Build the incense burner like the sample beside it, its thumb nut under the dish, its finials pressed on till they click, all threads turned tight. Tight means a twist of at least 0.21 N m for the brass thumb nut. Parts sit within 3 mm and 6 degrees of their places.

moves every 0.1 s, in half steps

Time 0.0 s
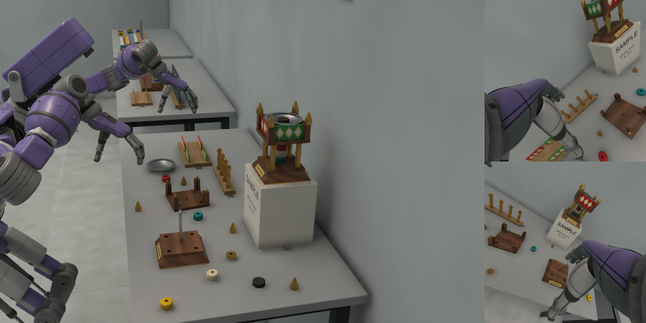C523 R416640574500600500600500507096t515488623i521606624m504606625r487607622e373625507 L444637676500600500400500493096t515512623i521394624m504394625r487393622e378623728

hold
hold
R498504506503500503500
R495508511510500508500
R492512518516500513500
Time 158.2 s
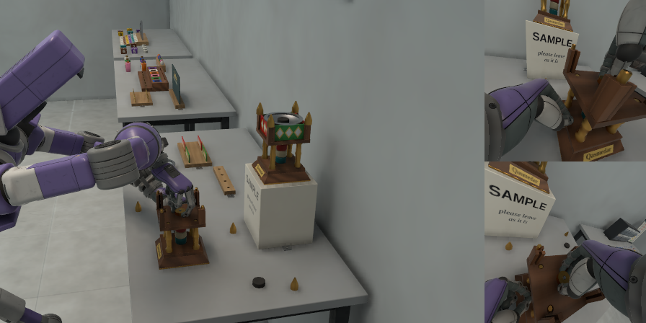C523 R459673563500600500583500445021t512529624i524565626m507565625r489543556e432611503 L455697577518570431403501476000t519461624i517449624m507456572r490460564e369665657

R503500499500564500500e487470557
R503500499500564500500t507522493i498489496
R501500498499564502500e493498547
R501500498499560502500t510522493e490494544
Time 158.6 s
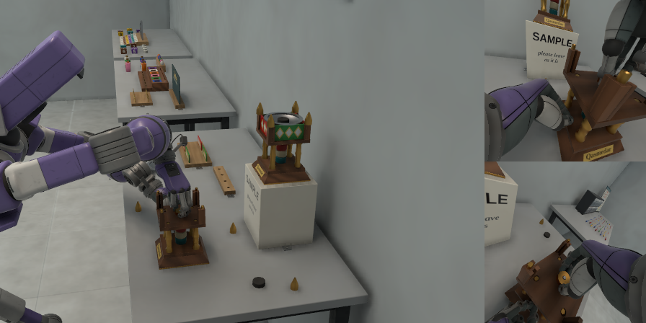C523 R459673563500600500549500413021t510529624i524564625m507565625r489543556e430608514 L455697577518570431403501476000t519461624i517449624m507456572r490460564e369665657

R502498501500548500500
R502500501500532500500t512522493
R503500499500522500500e495494517
R502500501500500500500t513522493e500500500
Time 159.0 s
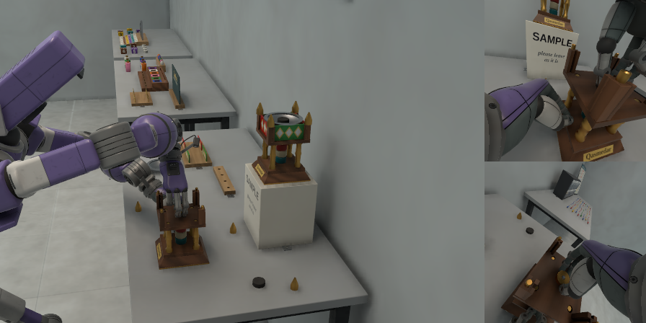C523 R458673563500600500523500403020t509529624i525564625m506563624r489543556e428608520 L455697577518570431403501476000t519460624i517448624m507456572r490460564e369665657

hold
Rt514522492i497488496
hold
hold
R503500499500500500500t514521493m499493497
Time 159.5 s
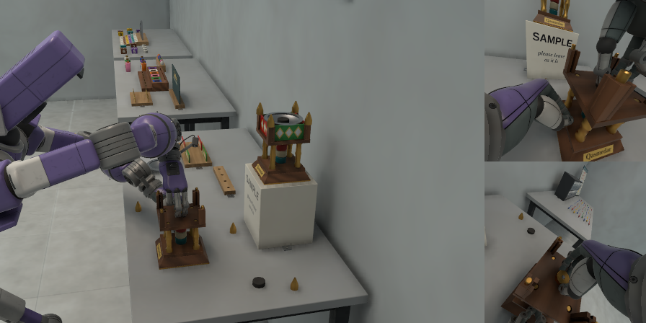C523 R458673563500600500527500404020t511529624i525565625m506563624r489543556e429609519 L455697577518570431403501476000t519460624i517448624m507456572r490460564e369666657

R504500500500494500500t507510498i498494499m500496499
R506500500500486500500t499500500i500501500m501500500
R504500500500482500500t500499500m501501500
R504500500502478501500t500499500i500502500m500502500
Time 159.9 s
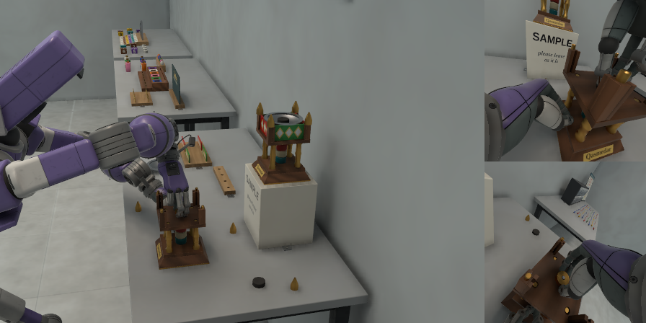C523 R459673563500600500537500407024t510527624i525566625m507565625r489543556e429608518 L455697577518570431403501476000t519460624i517448624m507456572r490460564e369666657

R504500502502478501500t501499500i500502500m500502500
R502500501500476500500t501498500i500504500m500503500
R502502501500456500500t503496500m500505500r500498504
R502502501500434500500t504497500r501497506e499480456
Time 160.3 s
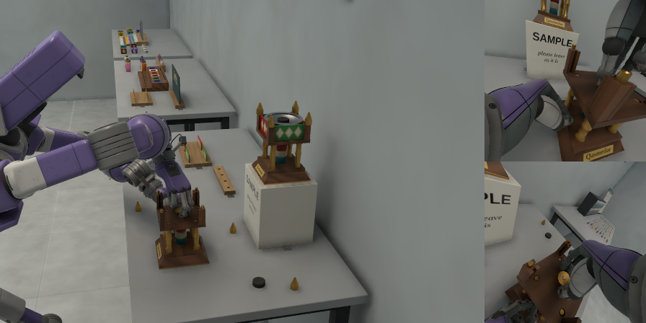C523 R459673563500600500562500421031t512523624i525570625m507570625r489542558e429606513 L455697577518570431403501476000t519460624i517448624m507456572r490460564e369666657

R501500498500424500500i499501500r501497507
R500500500500428500500t502500500r500499506
R500502500500456500500r500500504
hold
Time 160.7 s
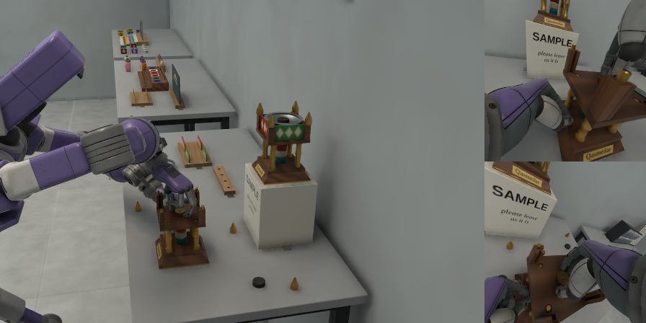C523 R459673562500600500589500453033t514523624i524571625m506571625r490540565e429604503 L455697577518570431403501476000t519460624i517448624m507456572r490460564e369665657

Rt501500500
Rr500500501
R502500501t501502500i500498500m500498500
R503500503t500504500i500496500m500495500
Ri500496500
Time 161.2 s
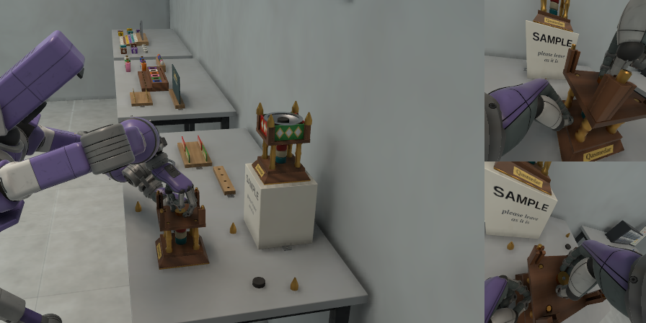C523 R459673563500600500588500453027t515525624i524568625m506568625r490540566e429604503 L455697577518570431403501476000t519460624i517448624m507456572r490460564e369665657

R503502503t500504500i500495500m500495500
R502502501502500501500t500499500i500496500m500495500
Ri500495500m500501500
Rt500501500i500499500m500499500
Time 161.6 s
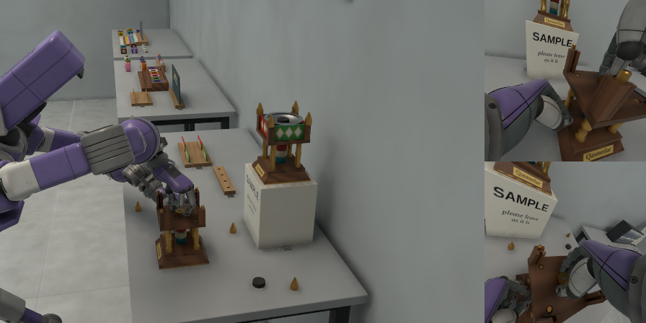C523 R459673563500600501588500453025t515524624i524564626m507566625r490540566e429604502 L455697577518570431403501476000t519460624i517448624m507456572r490460564e369665657

Rt501515497i499494498m499493497r500500498
R499502502500502500500t502525492i498489496m499488495r500500497
R502502501500512500500t502525492i498488496m499488495r500500497
R502500501500524500500i498488496m500487495r500500497e497496523
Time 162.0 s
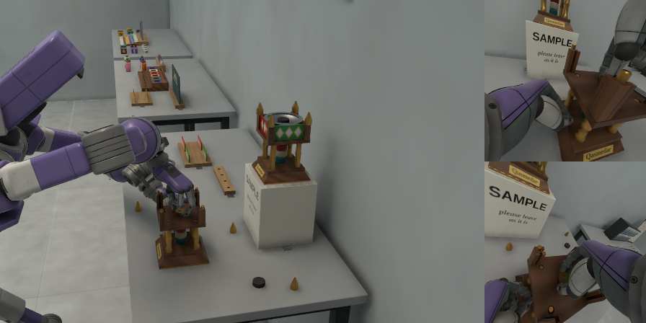C523 R459673563500600501585500448021t514528624i524563625m506565625r490540563e429604503 L455697577518570431403501476000t519460624i517448624m507456572r490460564e369665657

R500500500500528500500r500500497
R500500500500530500500t505527490i498487495m500485494r500500497
R500500500499530502500t506530489i498486495m499483493r500500497
R500500500499530502500t508533486i497485494m498481491r500501497
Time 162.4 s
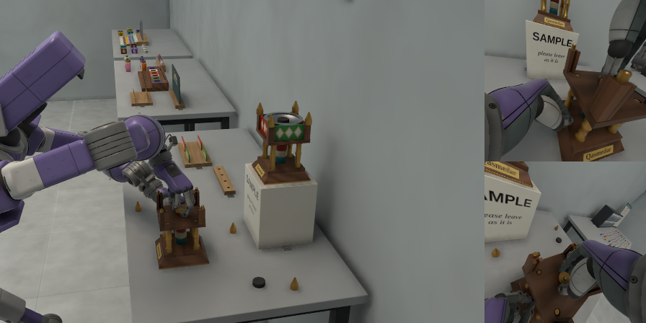C523 R459673563500600500572500430020t511529624i524562625m507566625r490540559e429605509 L455697577518570431403501476000t519461624i517449624m507456572r490460564e369666657

R500500500500530500500
R501500498500530500500r500501498
R501500498500530500500t511532487r500501498
R499500497500528500500
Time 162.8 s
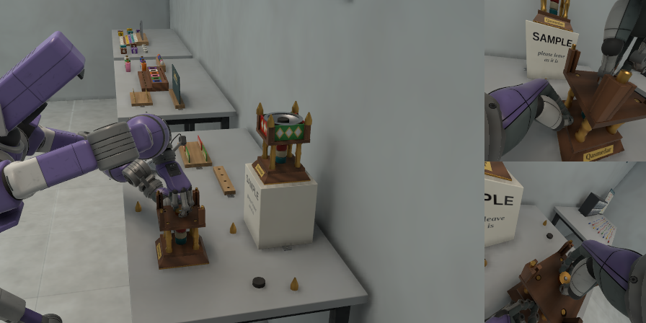C523 R459673563501600501555500417019t509530623i524562625m505565625r490542556e429606513 L455697577518570431403501476000t519461624i517449624m507456572r490460564e369666657

R499500497499520502500
Rt514532487r500502500
hold
hold
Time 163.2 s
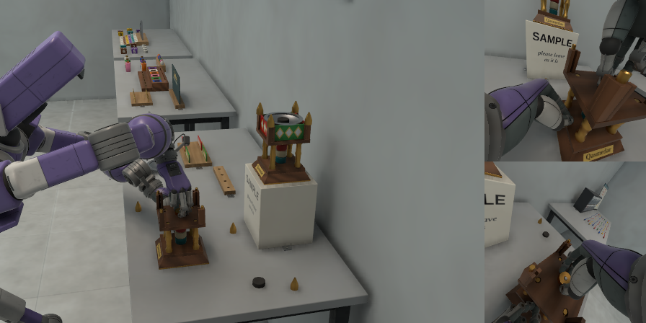C523 R459673563500600501551501414019t509529623i524562625m505565625r490544556e429607515 L455697576518570431403501476000t519461624i517449624m507456572r490460564e369666657

R498500499500512500500t515532486i497484494
R498500499500520500500
R498500499500516500500
hold
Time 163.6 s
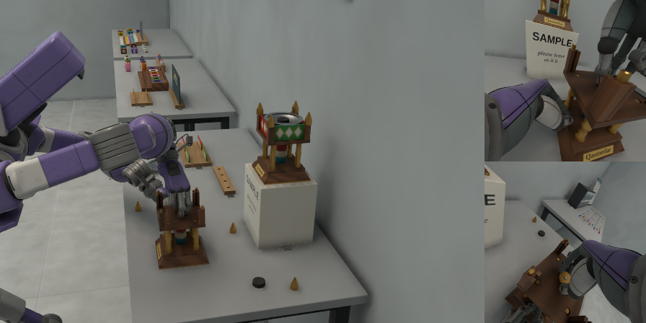C523 R459673563500600501543500410019t510530623i525562625m505565625r490544556e429608516 L455697576517570431403501476000t519461624i517449624m507456572r490460564e369666657

Rt515532486
hold
R500500500500500500500
hold
Rt515532486i496483494
hold
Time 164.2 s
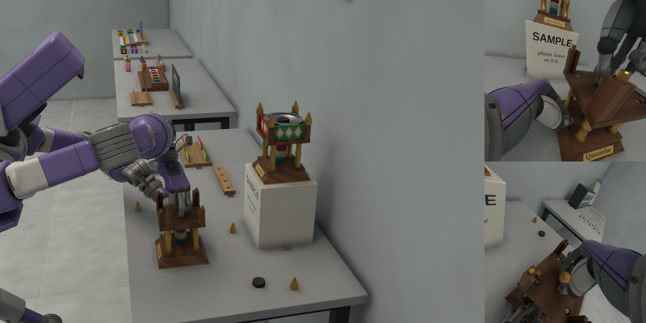C523 R459673563501600500543500410019t512530623i525562625m505565625r490544556e429608516 L455697576518570431403501476000t519461624i517449624m507456572r490460564e369666657

R500500500500500500500
hold
hold
Rt515533486i496482493
Rt514531487i496483493m501482492 Li499497501
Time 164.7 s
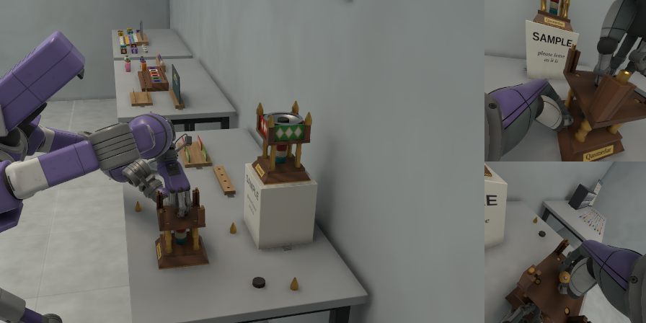C523 R459673563501600500544500410019t513529624i525562625m504565625r490544556e429608516 L455697576518570431403501476000t519461624i517449624m507456572r490460564e369666657

R502500501500498500500t507516496i497492498m501491497 L497506501t497501500i499496501r500500501
R502500501499494502500t499500500i499500500m499500500 L497494501t497505500i499493501m500500501
R501500498499488502500t499499500i500501500m499501500 L497486507t497508501i499491501m500500502r500500502
R500502500500482500500t500499500i500502500m499502500 L496480516t498507500i499492500
